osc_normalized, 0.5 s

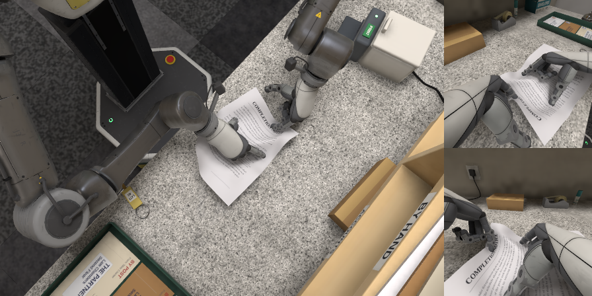R 510 -2 16, 11 51 -85, 96 -26 -3, 72, tips 9 -9 133, 16 111 135, 7 47 80, -11 44 71. L 506 93 35, -58 -23 -79, -76 51 41, 56, tips 11 -1 134, 16 -100 136, 7 -47 80, -11 -43 71. Camera 623 -233 953, -15 17 -97, 75 66 -1

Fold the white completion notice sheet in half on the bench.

[0.000, 0.000, 0.000, 0.000, 0.000, 0.000, -0.37, 0.000, 0.000, 0.000, 0.000, 0.000, 0.000, 0.000, 0.000, 0.000, 0.000, 0.000, 0.000, 0.000, 0.000, 0.000, 0.000, 0.000, 0.000, -0.11, 0.000, 0.000, 0.000, 0.002, -0.006, -0.001, 0.000, 0.000, 0.000, 0.000, 0.000, 0.000]
